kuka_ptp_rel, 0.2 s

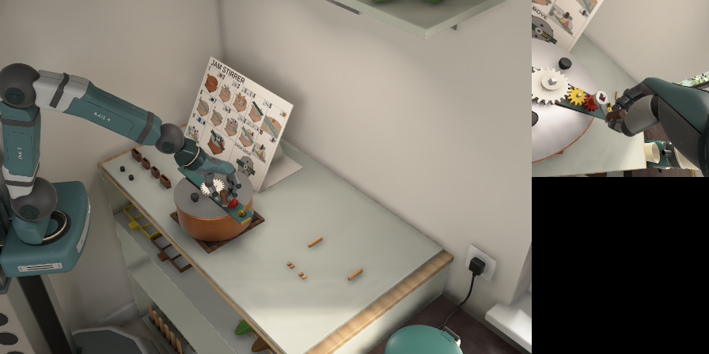R joints 1 4 121 15 -15, 551 1 202, 5 -16 -99, 98 20 2, 13, tips 16 32 124, 24 61 125, 7 60 126. Torso joints 624. Base. Camera 601 -1220 1270, 4 77 -64, 100 -8 -4

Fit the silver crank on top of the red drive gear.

PTP_REL {A1 0.10, A2 0.08, A3 -0.05, A4 -0.04, A5 -0.06}
GRIP(0.0)
